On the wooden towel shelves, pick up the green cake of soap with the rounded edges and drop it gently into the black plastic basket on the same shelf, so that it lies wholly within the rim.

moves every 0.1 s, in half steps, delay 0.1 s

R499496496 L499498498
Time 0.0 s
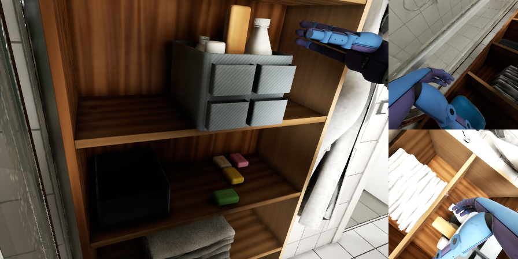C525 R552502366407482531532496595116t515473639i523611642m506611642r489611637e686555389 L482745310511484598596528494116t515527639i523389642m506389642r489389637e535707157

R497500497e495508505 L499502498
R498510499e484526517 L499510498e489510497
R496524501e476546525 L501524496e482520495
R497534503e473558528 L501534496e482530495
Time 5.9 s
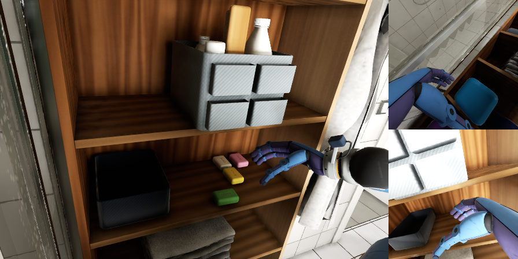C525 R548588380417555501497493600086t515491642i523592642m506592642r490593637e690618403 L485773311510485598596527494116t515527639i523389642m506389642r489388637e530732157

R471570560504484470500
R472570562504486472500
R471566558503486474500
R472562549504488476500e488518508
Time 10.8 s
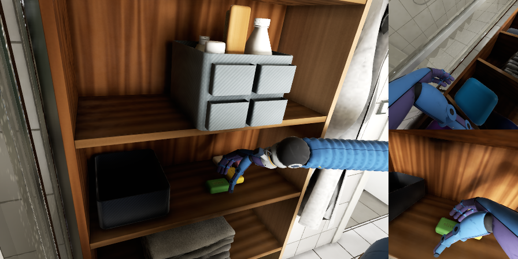C525 R536620412445583490471492595078t515496643i523588642m506589642r490590637e696581387 L485773311510485598596527494116t515527639i523389642m506389642r489388637e530732157

R486538525498494492500t500501500i500498500m500498500e478510519
R488536510496496493500t500492498i500505501m500502501
R490528503496498495500
R494518500
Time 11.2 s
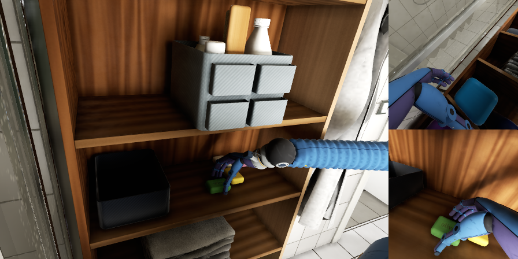C525 R533628417450585486467496594077t515496643i523587642m506588642r490590637e691582390 L485773311510485598596527494116t515527639i523389642m506389642r489388637e530732157

R495510497499500498500t500499499
R497504497
hold
hold
Rt500502501i500499500m500498500r499498500
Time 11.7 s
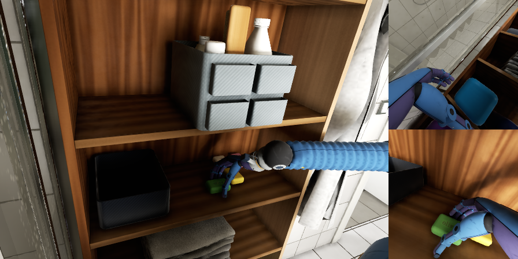C525 R532631417451586486467497594080t515494641i523589643m506589643r490590637e689583392 L485773311510485598596527494116t515527639i523389642m506389642r489388637e530732157

Rt500505501i500496500m500495500r499495500
Rt500504501
Rt500503500i500495499m500495499r500495501
Rt500504501i500495500m500495500r500495501
Rt500505501i500495500m500495500
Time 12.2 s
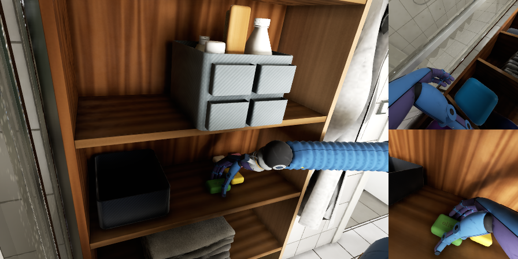C525 R532631417451586486466497594070t515498642i523584642m506583642r490587637e689583392 L485773311510485598596527494116t515527639i523389642m506389642r489388637e530732157

Rt500505501i500495500m500495500r499495500
Rt500504500i500495500m500495500r499495500
Rt500499500i500495500m500500499r499495500
Rt500513503i500494499m500496499r499493500
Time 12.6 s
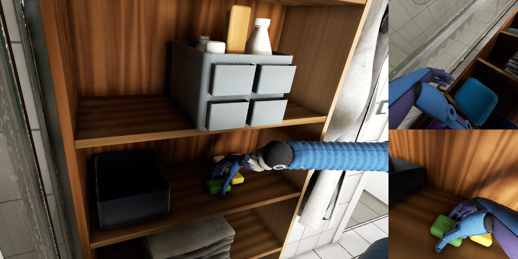C525 R532631417451586486466496594061t515502643i523578642m506578642r490584637e689583392 L485773311510485598596527494116t515527639i523389642m506389642r489388637e530732157

Rt501529503i499486497m500492498r500491500
Rt502542501i498480495m500488497
R499498496i498478494m500487496r500496499
R501492496t501538500i498476494m500485496r500495499
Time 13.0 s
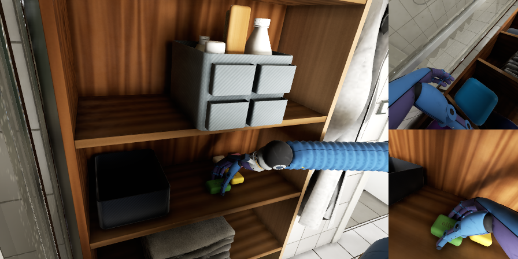C525 R532631417451586486466496594055t515508645i523578642m506578642r490579638e689583392 L485773311510485598596527494116t515527639i523389642m506389642r489388637e530732157

R501484496501500502500
R496468493504502505500
R487456491508502508500e496486495
R474450489512502511500e491482496
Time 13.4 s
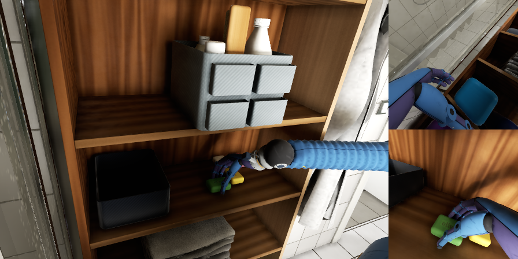C525 R532627417449585487467494594054t514508645i523578642m506578642r490579637e690582391 L485773311510485598596527494116t515527639i523389642m506389642r489388637e530732157

R462448484515500517500e484488502
R448448477519498522500e476492509
R438444472524496525500t503537500r500495499e469494515
R428446464525498524500e452492522
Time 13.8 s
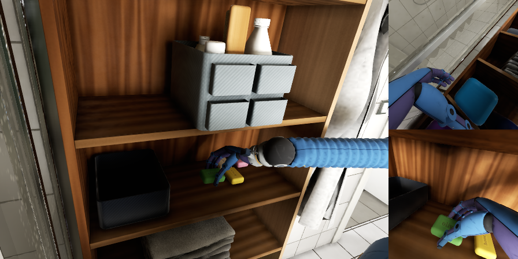C525 R524617415440580496468481593054t514508645i523578642m506578642r490579637e687579391 L485773311510485598596527494116t515527639i523389642m506389642r489388637e530732157

R422448460525498524500e439496528
R420448458523500523500e432496530
R420450458520500519500e425492528
R419450454521498515500e417482521
